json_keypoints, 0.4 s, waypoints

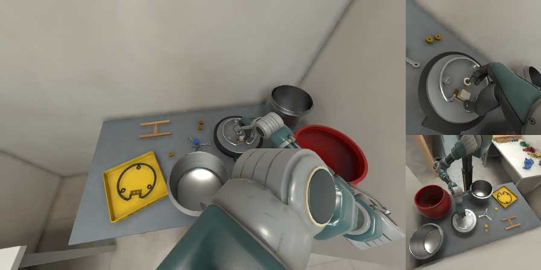R 228 -498 132, 0 0 -100, 75 -66 0, 44, tips 15 18 124, 24 76 125, 7 77 125, -10 40 64, -21 40 59. Base. Head -48 56. Camera 97 -58 734, 38 -41 -83, -74 -67 0
{"arm": {"points": [227.7, -497.5, 251.6, 203.9, -476.7, 131.5, 251.8, -518.8, 131.6], "thumb": [14.8, 17.6, 124.4], "index": [24.0, 76.2, 125.2], "middle": [6.7, 76.6, 125.0], "ring": [-9.7, 39.6, 64.4], "little": [-21.2, 39.5, 58.9]}, "base": [0.0, 0.0, 0.000], "head": [-0.838, 0.976]}

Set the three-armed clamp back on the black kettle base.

{"arm": {"points": [322.5, -470.8, 258.2, 289.4, -459.2, 138.2, 354.9, -483.4, 138.1], "thumb": [14.9, 14.5, 124.3], "index": [24.0, 78.9, 125.1], "middle": [6.7, 79.8, 124.9], "ring": [-9.7, 40.6, 65.7], "little": [-20.8, 39.6, 58.9]}, "base": [0.0, -0.1, 0.000], "head": [-0.837, 0.976]}
